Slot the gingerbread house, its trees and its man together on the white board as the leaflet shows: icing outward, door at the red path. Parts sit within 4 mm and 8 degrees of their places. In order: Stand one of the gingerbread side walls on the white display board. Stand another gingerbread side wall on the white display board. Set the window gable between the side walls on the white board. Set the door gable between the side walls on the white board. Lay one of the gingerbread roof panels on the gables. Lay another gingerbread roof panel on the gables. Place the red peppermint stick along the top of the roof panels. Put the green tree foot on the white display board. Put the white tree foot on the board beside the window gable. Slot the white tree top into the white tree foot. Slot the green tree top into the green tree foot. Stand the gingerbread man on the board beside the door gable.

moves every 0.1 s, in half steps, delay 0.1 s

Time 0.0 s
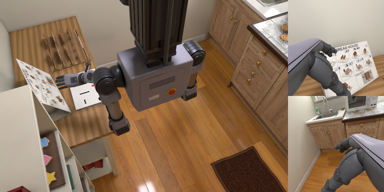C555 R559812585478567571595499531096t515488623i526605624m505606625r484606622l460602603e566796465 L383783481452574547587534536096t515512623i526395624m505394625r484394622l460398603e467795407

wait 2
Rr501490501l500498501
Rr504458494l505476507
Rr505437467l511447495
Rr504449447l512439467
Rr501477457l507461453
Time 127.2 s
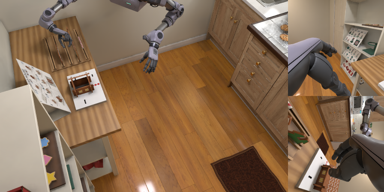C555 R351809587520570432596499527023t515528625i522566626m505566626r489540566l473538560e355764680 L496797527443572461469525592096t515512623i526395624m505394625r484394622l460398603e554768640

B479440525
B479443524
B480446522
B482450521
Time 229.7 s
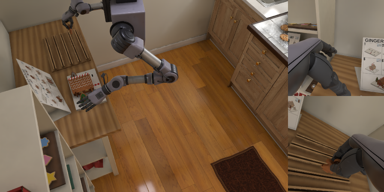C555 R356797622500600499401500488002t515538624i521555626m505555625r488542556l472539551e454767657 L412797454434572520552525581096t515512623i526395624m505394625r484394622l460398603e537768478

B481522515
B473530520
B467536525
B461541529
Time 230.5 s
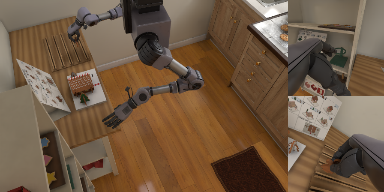C555 R376797581500600499403500474002t515538624i521555626m505555625r488542556l472539551e469767630 L455797423432572511541525588096t515512623i526395624m505394625r484394622l460398603e575768464

B462541529
B467536525
B474529520
B481521515
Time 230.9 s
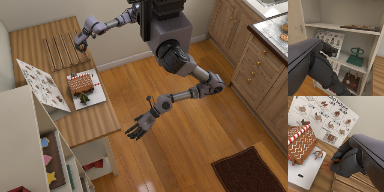C555 R393797556500600500406500466002t515538624i521555626m505555625r488542556l472539551e480767613 L486797406431572505533525591096t515512623i526395624m505394625r484394622l460398603e601768458

B488512509
hold
hold
hold
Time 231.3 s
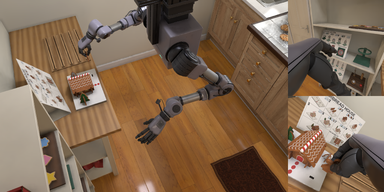C555 R399797549500600500407500463002t515538624i521555626m505555625r488542556l472539551e485767608 L496797401431572502530525592096t515512623i526395624m505394625r484394622l460398603e610768457

hold
hold
hold
R500516500
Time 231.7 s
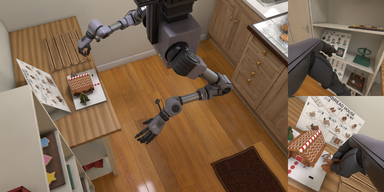C555 R399797549500600499407500463002t515538624i521555626m505555625r488542556l472539551e484767608 L496797401431572502530525592096t515512623i526395624m505394625r484394622l460398603e610768457

R502534498500498502500
R503552495503496504500
R502566498503496506500
R502574498503496506500
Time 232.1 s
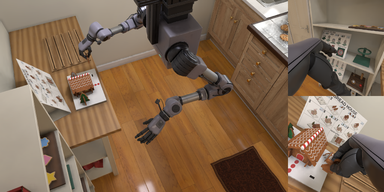C555 R399804549499600500408499462002t515538624i521555626m505555625r488542556l472539551e488773603 L496797401431572502530525592096t515512623i526395624m505394625r484394622l460398603e610768457

R502578498503496504500
R500574498
R500572498500500502500
R500568500
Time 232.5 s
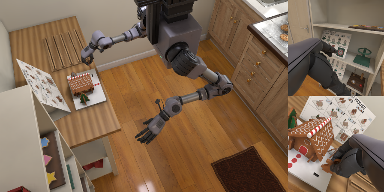C555 R399821548497600502409498459002t515538624i521555626m505555625r488542556l472539551e496783592 L496797401431572502530525592096t515512623i526395624m505394625r484394622l460398603e610768457

R500566500
R500552500
R500536500
R500516500
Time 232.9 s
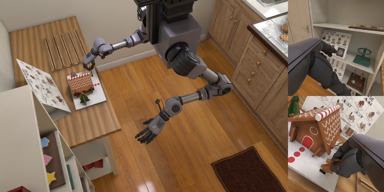C555 R399836548496600502409497459002t515538624i521555626m505555625r488542556l472539551e500788584 L496797401431572502530525592096t515512623i526395624m505394625r484394622l460398603e610768457

R500504500
R500500500
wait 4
R498500502
hold
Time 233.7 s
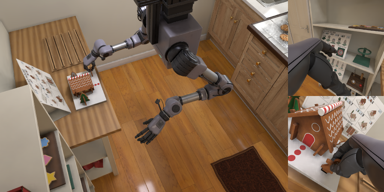C555 R399837548496600502409497459002t515538624i521555626m505555625r488542556l472539551e500788583 L496797401431572502530525592096t515512623i526395624m505394625r484394622l460398603e610768457

hold
hold
R500504498500500502500
R502510498
R502512500
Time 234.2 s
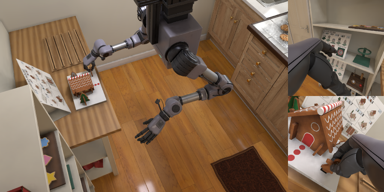C555 R399837548495600502409496459002t515538624i521555626m505555625r488542556l472539551e500788583 L496797401431572502530525592096t515512623i526395624m505394625r484394622l460398603e610768457

R500512502
R500512500
R500512498
hold
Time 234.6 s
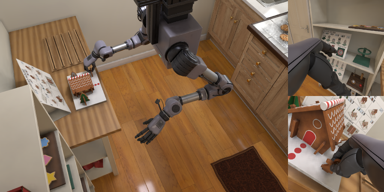C555 R399840548495600502409496459002t515538624i521555626m505555625r488542556l472539551e501789581 L496797401431572502530525592096t515512623i526395624m505394625r484394622l460398603e610768457

R500502500
Rt503516494m500492495r500501500l500501499
hold
Rt502512496i499493498m500494497
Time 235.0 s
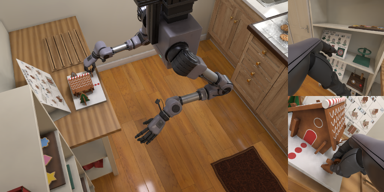C555 R399841548495600502409496459002t515538624i521555626m505554625r488543556l472540551e501789581 L496797401431572502530525592096t515512623i526395624m505394625r484394622l460398603e610768457

Rt500504499i500498500m500498500r500499500l500500501
Rt499500500i500501500m500500501l500499501
Rt500499500m500501500
Ri500501499
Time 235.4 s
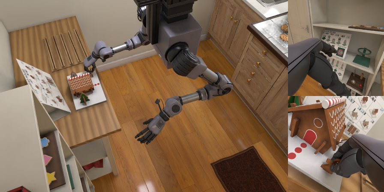C555 R399841548495600502409496459004t515537624i521556626m505555626r488542556l472540551e501789581 L496797401431572502530525592096t515512623i526395624m505394625r484394622l460398603e610768457

Rt500499500m500501500
Rt500497500i500503500m500503500
Rt500493500i501507500m500507500r500499503l500499502
Rm500507500r500499505l500499504
